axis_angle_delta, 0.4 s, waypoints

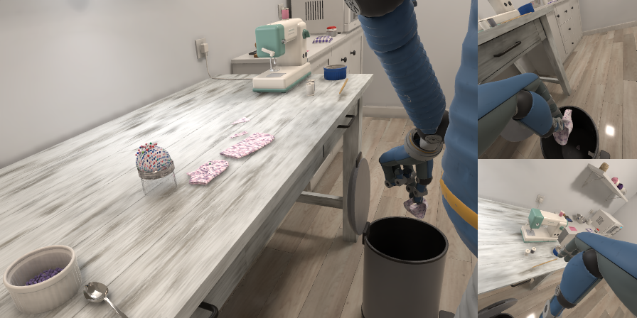R 793 -226 1051, 0 0 -100, 100 0 0, 154, tips 26 -17 196, 37 167 198, 7 168 200, -22 168 194. L 621 -217 511, -2 -18 -98, -100 0 2, 0, tips 27 -59 199, 31 -83 200, 11 -72 101, -18 -69 90. Camera -201 527 1113, 89 -24 -40, -30 -95 -10

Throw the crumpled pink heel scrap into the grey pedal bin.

right position: 0.0 0.0 0.0; rotation: 0.31 0.89 0.34 0.1; thumb: 0.0 0.0 0.0
left position: 0.0 0.0 -5.1; rotation: -0.75 -0.65 0.15 1.9; gripper: 1.9; thumb: 0.0 1.6 -0.1; index: -0.3 -2.4 0.0; middle: 0.0 0.2 1.5; ring: 0.0 0.5 1.4
